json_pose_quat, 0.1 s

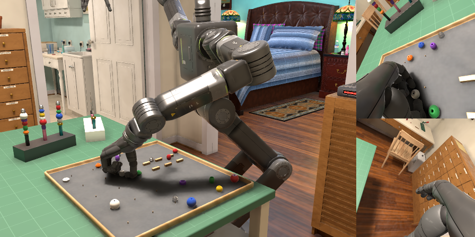R 416 -369 479, 0 0 -100, 100 0 0, 96, tips 15 -12 123, 21 106 124, 4 106 125, -13 107 122, -28 104 102. L 415 470 1, 1 0 -100, -77 64 0, 13, tips 18 -27 106, 18 -66 107, 6 -44 74, -10 -40 66, -22 -39 60. Base. Camera 479 1350 423, -24 -93 -28, -97 26 -1
{"right": {"position": [0.416, -0.369, 0.479], "rotation": [0.001, 0.707, 0.707, 0.002], "gripper": 0.096, "thumb": [0.015, -0.012, 0.123], "index": [0.021, 0.106, 0.124], "middle": [0.004, 0.106, 0.125], "ring": [-0.013, 0.107, 0.122], "little": [-0.028, 0.104, 0.102]}, "left": {"position": [0.415, 0.470, 0.001], "rotation": [0.004, -0.423, 0.906, 0.001], "gripper": 0.013, "thumb": [0.018, -0.027, 0.106], "index": [0.018, -0.066, 0.107], "middle": [0.006, -0.044, 0.074], "ring": [-0.010, -0.040, 0.066], "little": [-0.022, -0.039, 0.060]}, "base": [0.000, 0.000, 0.000]}

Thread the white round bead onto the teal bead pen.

{"left": {"position": [0.415, 0.470, 0.000], "rotation": [0.004, -0.422, 0.906, 0.001], "gripper": 0.006, "thumb": [0.018, -0.032, 0.106], "index": [0.018, -0.062, 0.108], "middle": [0.006, -0.043, 0.074], "ring": [-0.010, -0.040, 0.065], "little": [-0.021, -0.039, 0.059]}}
